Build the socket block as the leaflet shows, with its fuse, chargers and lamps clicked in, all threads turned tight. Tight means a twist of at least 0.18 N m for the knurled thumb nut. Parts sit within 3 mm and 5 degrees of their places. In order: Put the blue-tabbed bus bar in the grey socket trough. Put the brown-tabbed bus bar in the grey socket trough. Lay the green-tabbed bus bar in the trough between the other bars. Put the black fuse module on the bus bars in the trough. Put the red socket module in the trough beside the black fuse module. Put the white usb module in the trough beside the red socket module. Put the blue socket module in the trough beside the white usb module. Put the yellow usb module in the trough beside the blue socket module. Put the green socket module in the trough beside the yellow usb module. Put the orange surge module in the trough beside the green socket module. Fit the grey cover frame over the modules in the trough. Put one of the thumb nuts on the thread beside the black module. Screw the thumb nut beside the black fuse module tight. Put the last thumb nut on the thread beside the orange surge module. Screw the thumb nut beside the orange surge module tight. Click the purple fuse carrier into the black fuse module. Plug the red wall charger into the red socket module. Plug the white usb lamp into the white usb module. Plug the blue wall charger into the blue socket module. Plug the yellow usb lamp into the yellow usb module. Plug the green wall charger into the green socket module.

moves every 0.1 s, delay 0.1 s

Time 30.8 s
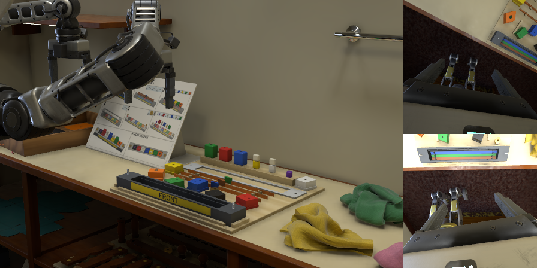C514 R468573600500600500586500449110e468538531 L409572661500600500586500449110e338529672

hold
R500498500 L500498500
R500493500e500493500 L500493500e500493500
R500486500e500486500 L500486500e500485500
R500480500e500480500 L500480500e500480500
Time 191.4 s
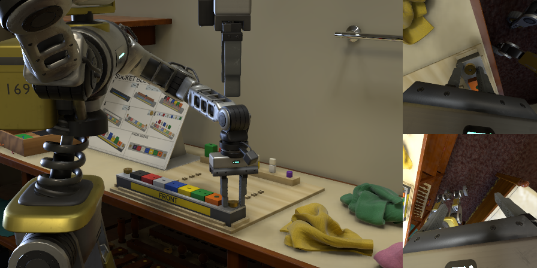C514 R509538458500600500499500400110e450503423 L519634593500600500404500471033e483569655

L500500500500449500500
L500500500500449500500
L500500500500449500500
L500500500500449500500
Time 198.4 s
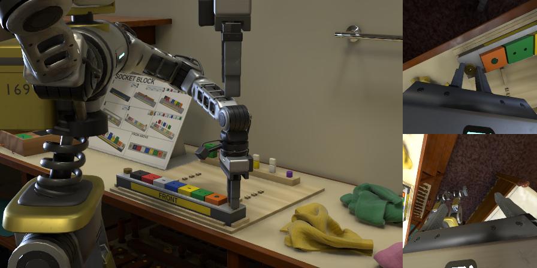C514 R509539458500600500499500400110e450504423 L519634593500600500492500600025e487562656

L500500500500533500500
L500500500500512500500
hold
L500500500500500500500
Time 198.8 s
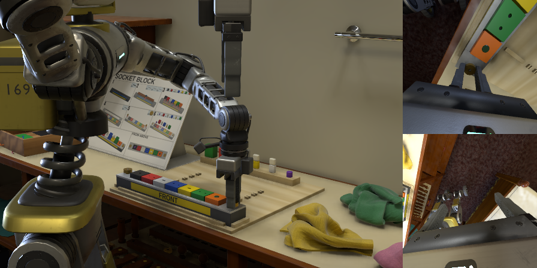C514 R509539458500600500499500400110e450504423 L519635593500600500541500591024e488560656

L500500500500500500510
hold
hold
hold
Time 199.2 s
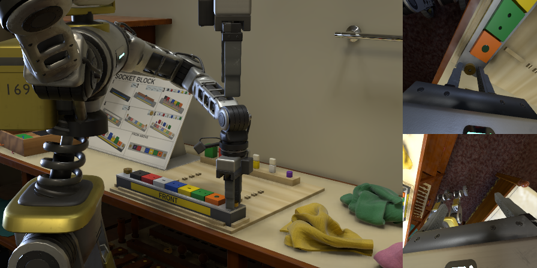C514 R509539458500600500499500400110e450504423 L519635593500600500541500591034e488560656

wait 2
L500500500500477500500
L500500500500455500500
L500500500500447500500
L500500500500446500500
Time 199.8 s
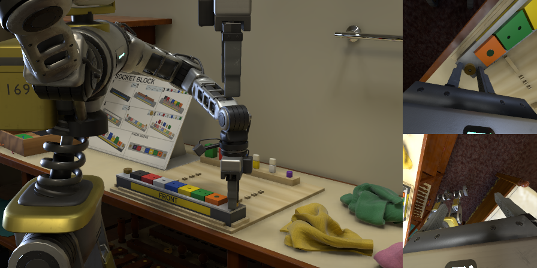C514 R509539458500600500499500400110e450504423 L519635593500600500499500600034e487563656

L500500500500445500500e497504500
L500500500500446500500
L500500500500446500500
L500500500500446500500
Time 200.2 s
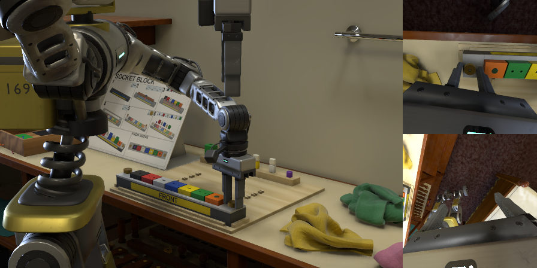C514 R509539458500600500499500400110e450503423 L519635593500600500427500568034e485565656

L500500500500446500500
L500500500499446500500
L500500500499446500500
L500500500500453501483
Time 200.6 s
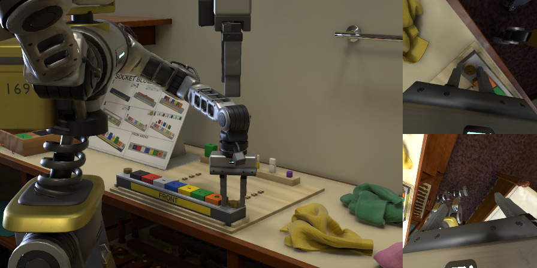C514 R509539458500600500499500400110e450503423 L519634593500600500400500503034e483568655

L500500500500491501500
L500500500500532500500
L500500500500551499500e507489502
L500500500500555499500
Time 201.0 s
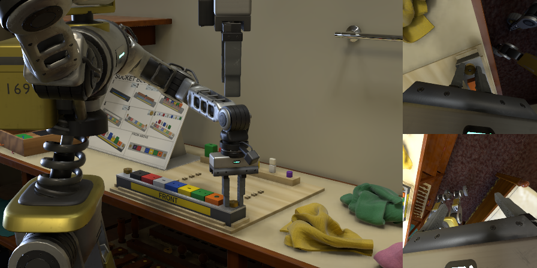C514 R509539458500600500499500400110e450503423 L519634593500600499401500487025e483569655

L500500500500555500500
L500500500500555500500
L500500500500555500500
L500500500500555499500
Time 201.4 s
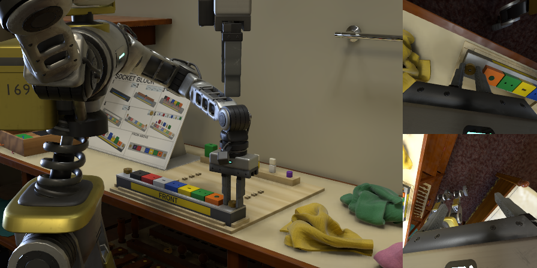C514 R509538458500600500499500400110e450504423 L519634593500600500429500570025e486564656

L500500500500555499500
L500500500500555500500
L500500500500555500500
L500500500500552500500
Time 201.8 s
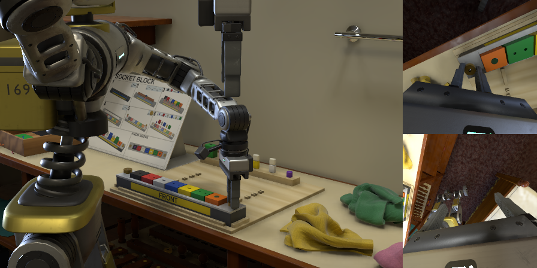C514 R509539458500600500499500400110e450504423 L519634593500600500492500600025e487562656

L500500500500533500500
L500500500500512500500
hold
hold
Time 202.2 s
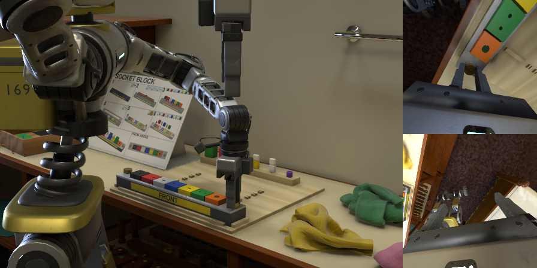C514 R509539458500600500499500400110e450504423 L519635593500600500541500591024e488561656

L500500500500500500510
L500500500500500500509
hold
hold
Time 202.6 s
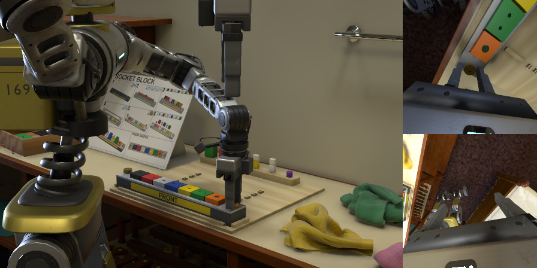C514 R509539458500600500499500400110e450504423 L519635593500600500541500591033e488561656

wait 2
L500500500500477500500e500500500
L500500500500455500500
L500500500500447500500
L500500500500448500500
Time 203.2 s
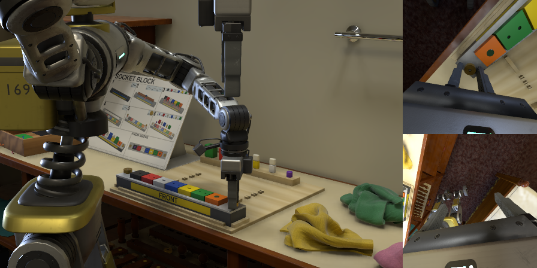C514 R509539458500600500499500400110e450504423 L519634593500600500509500600033e488561656

L500500500500461500500
L500500500500475500500
L500500500500481500500
L500500500500482500500
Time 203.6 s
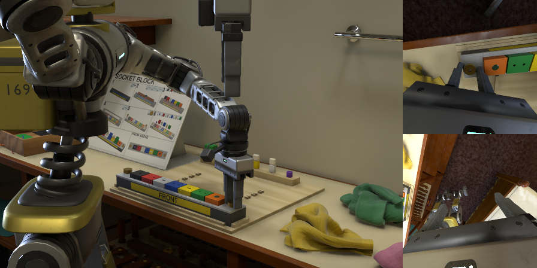C514 R509539458500600500499500400110e450504423 L519634593500600500452500588033e486564656

L500500500500482500500
L500500500500480500500
L500500500500467500500
L500500500500456500500
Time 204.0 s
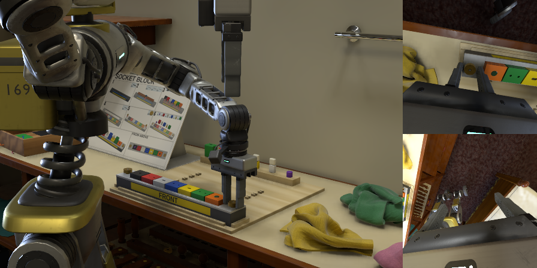C514 R509539458500600500499500400110e450504423 L519634593500600500429501570033e485565656

L500500500500463500500
L500500500500475501500
L500500500500481501500e500499500
L500500500500482500500
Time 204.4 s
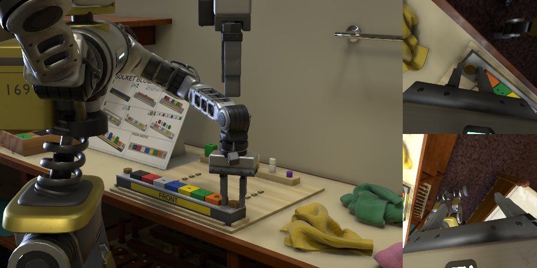C514 R509539458500600500499500400110e450504423 L519634593500600500403500525033e484568655

L500500500500482500500
L499501500500480500500
L500500500500467500500
L500500500500461500484
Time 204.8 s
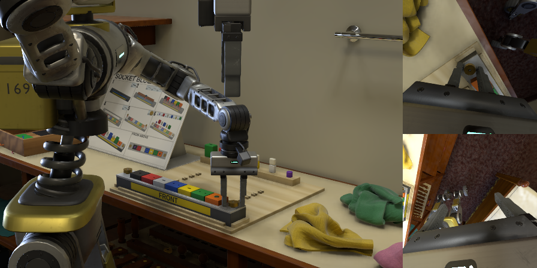C514 R509539458500600500499500400110e450503423 L519635593500600500400500496033e484568655

L500500500500493500500
L500500500500532500500
L500500500500551500500
L500500500500555500500
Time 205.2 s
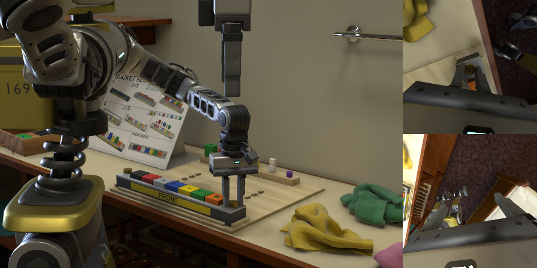C514 R509539458500600500499500400110e450503423 L519634593500600500401500487025e483569655

L500500500500555500500
L500500500500555499500
L500500500500555499500
L500500500500556500500e507490500
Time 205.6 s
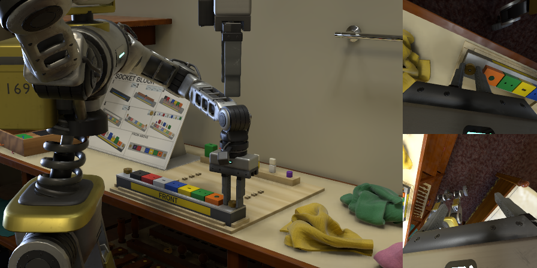C514 R509539458500600500499500400110e450503423 L519635593500600500429500570025e485565656

L500500500500555500500
L500500500500555500500
L500500500500555500500
L500500500500552500500
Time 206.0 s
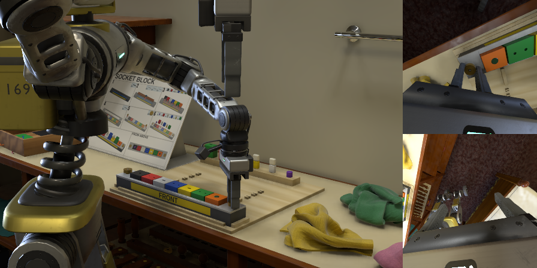C514 R509539458500600500499500400110e450503423 L519635593500600500502500600026e488561656

L500499500500533500500
L500499500500513500491
hold
hold
